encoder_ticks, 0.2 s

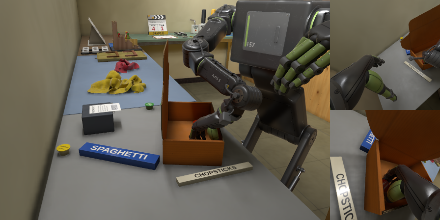R joints 72 -15 -99 60 57 -110 147, 457 64 21, 0 -1 -100, 33 -95 1, 27, tips 16 23 124, 22 67 126, 4 65 125, -12 60 121, -28 61 109. L joints 88 66 -62 81 108 -80 -16, 517 348 323, -6 -20 -98, -81 59 -7, 96, tips 15 12 123, 21 -106 124, 4 -106 125, -13 -107 122, -28 -104 102. Torso joints 439. Base. Camera 964 507 454, -57 -71 -41, -78 62 0
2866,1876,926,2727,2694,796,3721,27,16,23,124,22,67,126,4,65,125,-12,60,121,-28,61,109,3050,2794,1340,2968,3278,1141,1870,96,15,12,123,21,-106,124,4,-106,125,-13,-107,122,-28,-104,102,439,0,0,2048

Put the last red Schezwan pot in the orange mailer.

2866,1877,926,2726,2694,797,3720,13,16,32,122,21,62,124,4,62,124,-12,60,121,-28,61,109,3050,2793,1340,2967,3278,1141,1870,96,15,12,123,21,-106,124,4,-106,125,-13,-107,122,-28,-104,102,439,0,0,2048
